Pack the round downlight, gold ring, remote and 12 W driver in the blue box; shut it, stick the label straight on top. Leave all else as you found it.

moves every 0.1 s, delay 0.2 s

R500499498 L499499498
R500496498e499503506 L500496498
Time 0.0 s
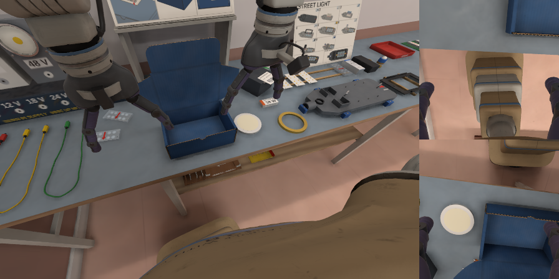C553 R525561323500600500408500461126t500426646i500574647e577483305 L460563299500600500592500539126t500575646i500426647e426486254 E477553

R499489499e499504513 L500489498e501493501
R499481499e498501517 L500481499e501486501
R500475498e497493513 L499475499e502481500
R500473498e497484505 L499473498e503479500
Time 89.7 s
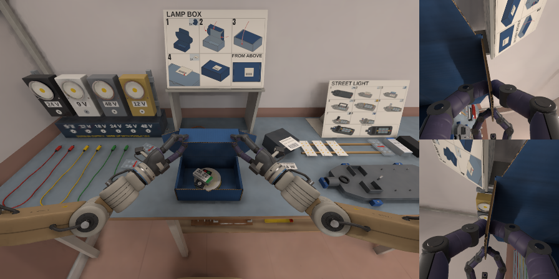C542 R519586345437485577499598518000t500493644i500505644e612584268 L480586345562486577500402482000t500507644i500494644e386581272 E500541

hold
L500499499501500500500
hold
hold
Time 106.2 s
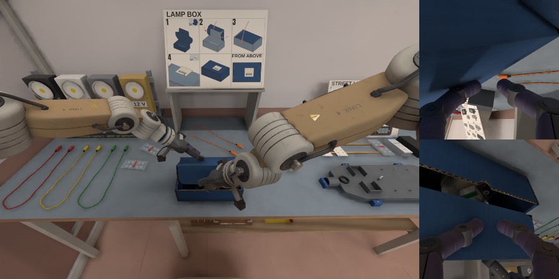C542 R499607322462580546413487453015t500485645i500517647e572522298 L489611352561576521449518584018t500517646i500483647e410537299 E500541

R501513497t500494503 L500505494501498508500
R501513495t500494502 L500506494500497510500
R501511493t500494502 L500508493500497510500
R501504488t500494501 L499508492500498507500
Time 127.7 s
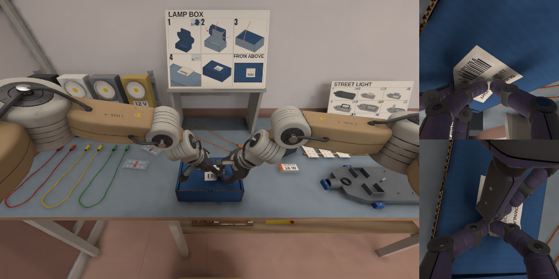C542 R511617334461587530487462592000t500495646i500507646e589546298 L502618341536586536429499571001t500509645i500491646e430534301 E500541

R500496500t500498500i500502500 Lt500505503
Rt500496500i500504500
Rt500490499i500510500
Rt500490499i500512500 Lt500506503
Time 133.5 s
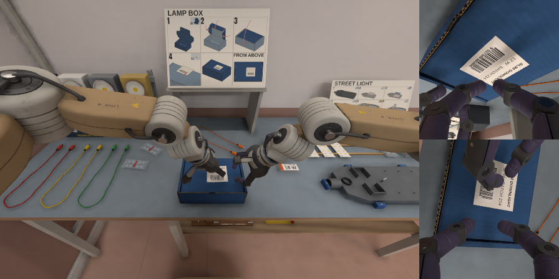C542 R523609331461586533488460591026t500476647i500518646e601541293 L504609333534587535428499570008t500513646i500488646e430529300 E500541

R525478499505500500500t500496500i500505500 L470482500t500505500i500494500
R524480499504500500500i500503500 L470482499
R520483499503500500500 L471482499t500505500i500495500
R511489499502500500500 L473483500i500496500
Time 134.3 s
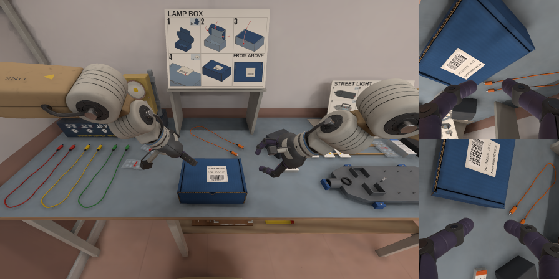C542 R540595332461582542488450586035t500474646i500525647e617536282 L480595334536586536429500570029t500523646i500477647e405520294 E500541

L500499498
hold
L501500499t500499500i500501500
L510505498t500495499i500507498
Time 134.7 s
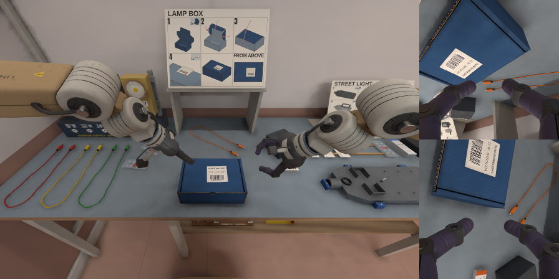C542 R540595331461582542488450586035t500474646i500525647e617536282 L479594334536586535429501570030t500523646i500477647e404520294 E500541

L519511497500501500500t500495500i500505500
L525514496t500494498i500509497
L528515496t500487495i500518493
L529516496500500501500t500498500i500502500e531507508
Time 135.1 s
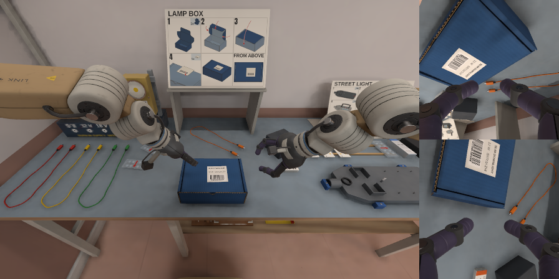C542 R540595332461582542488450586035t500474646i500525647e617536282 L484597334536587535430501571022t500520646i500481646e408521296 E500541

Re498497501 L528516496t500493498i500509497
L529516495501501500500t500503504i500495505
L528515495t500498500i500503500
L527516496t500490496i500515494
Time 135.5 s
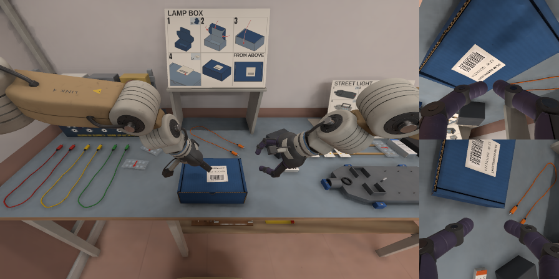C542 R540595331461582542488450586035t500474646i500525647e617535282 L496604333535587534430500571006t500513644i500490643e421524299 E500541

L525516497t500499500i500501500
L518517497t500491496i500513494
L511517497t500502503i500495504
L504514498t500500501i500501500
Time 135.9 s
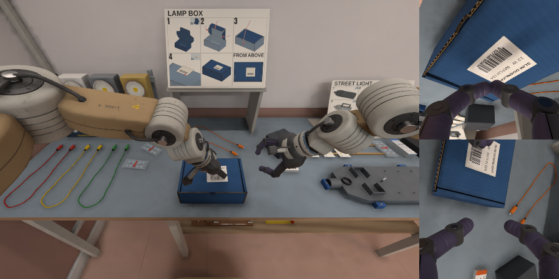C542 R540595331461582542488450586035t500474646i500525647e617535282 L508611332536587535430500572000t500508643i500495643e433530300 E500541

L500510499t500502502i500495503
hold
hold
Li500498501
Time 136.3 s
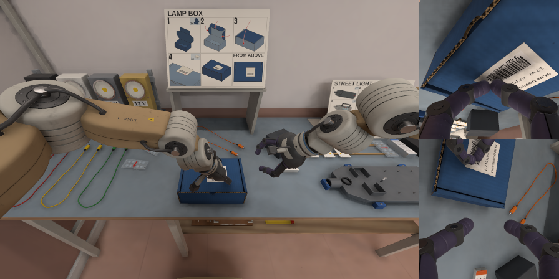C542 R540595331461582542488450586035t500474646i500525647e617535282 L511618331536587535430500572000t500509645i500494645e436535301 E500541

Lt500502501
L499501498i500497501
L499503498
L499504498t500503502i500497502
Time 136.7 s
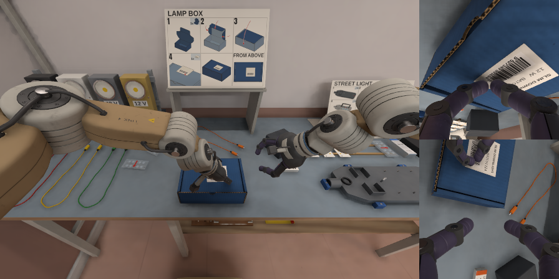C542 R540595332461582542488450586035t500474646i500525647e617535282 L511618331536587535430500572001t500509645i500492646e437535301 E500541

Li500497502
Li500496502
hold
Lt500504502
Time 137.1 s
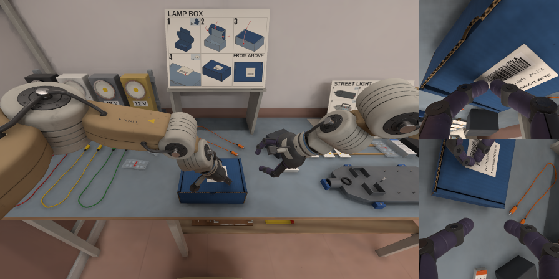C542 R540595332461582542488450586035t500474646i500525647e617535282 L511618332536586536430499572001t500509645i500492646e437536301 E500541

Li500495502
hold
L499497499500500500500t500505502
L498490499499501500500i500495502
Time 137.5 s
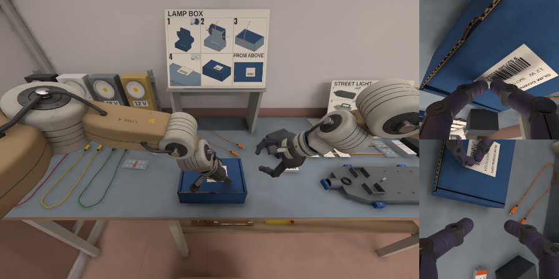C542 R540595332461582542488450586035t500474646i500525647e617535282 L511618332536586536430499572001t500509645i500491646e437536301 E500541

L497483499t500506501i500494501
L489479498t500501499i500499499
L480477499t500502499i500498499
L473479500
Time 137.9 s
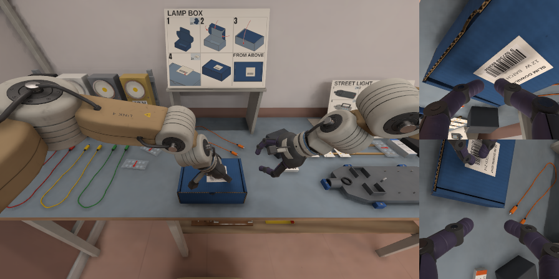C542 R540595331461582542488450586035t500474646i500525647e617535282 L510614331536587535431500572013t500515647i500486648e435533300 E500541

L470481500499500500500t500504500i500496500
L469481500i500497500
L469482500t500504500i500495500
L469481501t500503500e472485492
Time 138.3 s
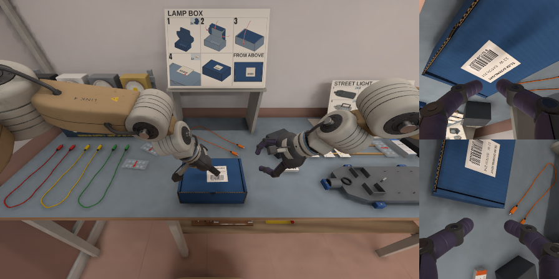C542 R540595331461582542488450586035t500474646i500525647e617535282 L499605332536587534431500572017t500517646i500484647e424527300 E500541

L470482501t500504500i500495500e474486491
L470482500t500504500e474491491
L474485500499500501500
L484490500
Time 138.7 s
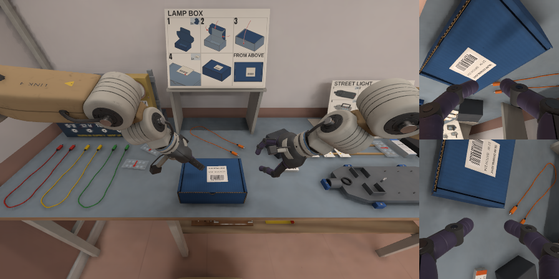C542 R540595331461582542488450586035t500474646i500525647e617535282 L486598332536587534431500572026t500522646i500479647e412522297 E500541

hold
hold
hold
hold
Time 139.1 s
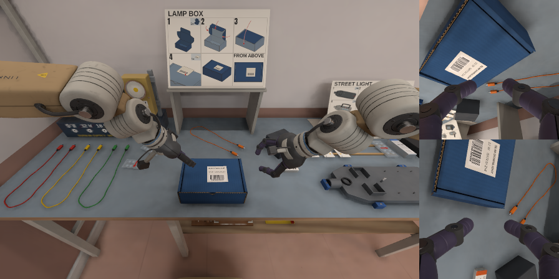C542 R540595332461582542488450586035t500474646i500525647e617535282 L481595333536587533431500572030t500524646i500478647e405520294 E500541

hold
hold
hold
hold
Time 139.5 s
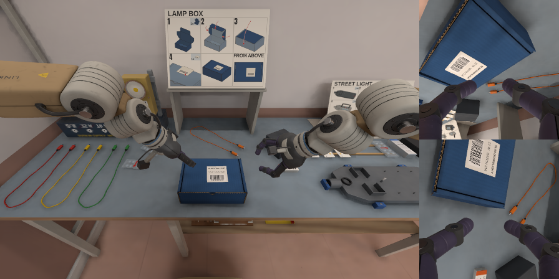C542 R540595332461582542488450586035t500474646i500525647e617535282 L481595333536587533431500572030t500524646i500477647e406520294 E500541

hold
hold
hold
hold
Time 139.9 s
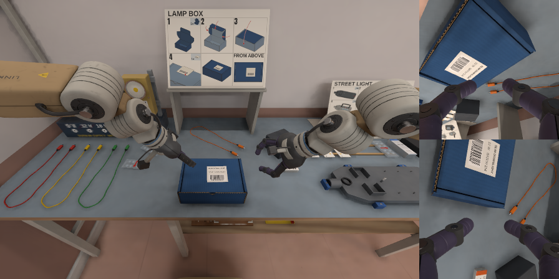C542 R540595332461582542488450586035t500474646i500525647e617535282 L481595333535587533431500572030t500524646i500477647e406520294 E500541

done
